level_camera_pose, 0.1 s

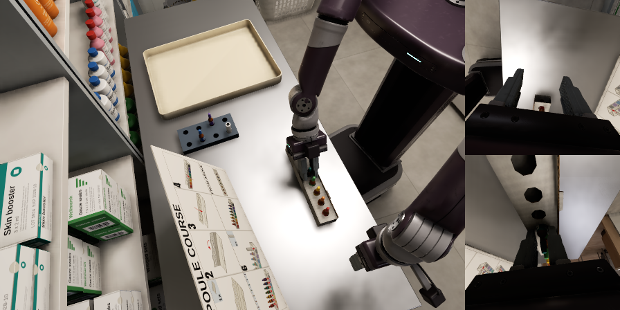R 151 743 341, 13 86 -49, 96 1 27, 21. L 242 672 99, 0 100 -1, -97 0 -25, 62. Base. Camera 794, -8 87 48, 100 9 0
R538686335513586451596501527021 L560668275500600499403500475062 B500500500

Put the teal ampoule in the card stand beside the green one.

R537682337513586451596501527021
